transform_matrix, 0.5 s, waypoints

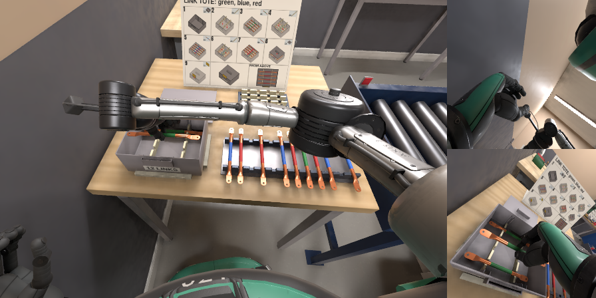R 471 85 93, 4 -2 -100, 96 -29 4, 0, tips 15 36 124, 17 56 126, 7 44 65, -9 41 58, -21 38 54. L 205 245 193, 65 -45 61, -16 -87 -46, 21, tips 15 -29 124, 21 -64 126, 4 -65 125, -12 -65 122, -28 -67 110. Base. Head -10 49. Camera 114 -13 481, 58 -11 -81, -17 -99 1
right matrix: 0.288 0.957 0.040 0.471 0.958 -0.287 -0.019 0.085 -0.007 0.044 -0.999 0.093; gripper: 0.000; thumb: 0.015 0.036 0.124; index: 0.017 0.056 0.126; middle: 0.007 0.044 0.065; ring: -0.009 0.041 0.058; little: -0.021 0.038 0.054
left matrix: -0.743 -0.164 0.649 0.205 -0.200 -0.871 -0.449 0.245 0.639 -0.463 0.614 0.193; gripper: 0.021; thumb: 0.015 -0.029 0.124; index: 0.021 -0.064 0.126; middle: 0.004 -0.065 0.125; ring: -0.012 -0.065 0.122; little: -0.028 -0.067 0.110
base: 0.000 0.000 0.000
head: -0.168 0.850

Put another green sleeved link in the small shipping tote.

right matrix: 0.288 0.957 0.040 0.472 0.958 -0.287 -0.019 0.085 -0.007 0.044 -0.999 0.040; thumb: 0.016 0.046 0.121; index: 0.018 0.046 0.123; middle: 0.007 0.044 0.064; ring: -0.010 0.041 0.057; little: -0.020 0.038 0.054
